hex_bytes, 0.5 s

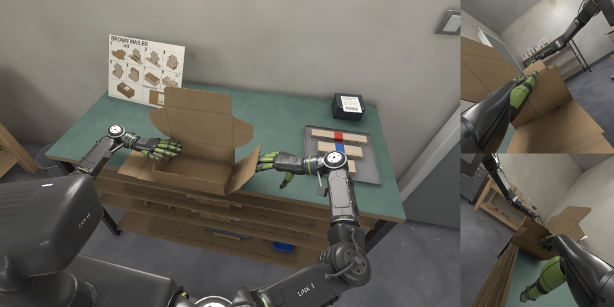R 121 692 524, -48 86 14, -82 -50 26, 96, tips 15 -12 123, 21 106 124, 3 107 126, -13 107 122, -28 105 102. L -266 747 637, 59 77 -26, -75 63 18, 29, tips 57 -103 74, 26 -141 100, 5 -153 101, -18 -145 97, -40 -121 87. Base. Camera 1564, -1 73 68, 100 2 0

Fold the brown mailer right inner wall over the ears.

7D49157B682180F7E700080080080080080080080E7F57F3800800800800800800800800800800800800AF87B17E38018008008008008008008008008007FB7E57E7800800800
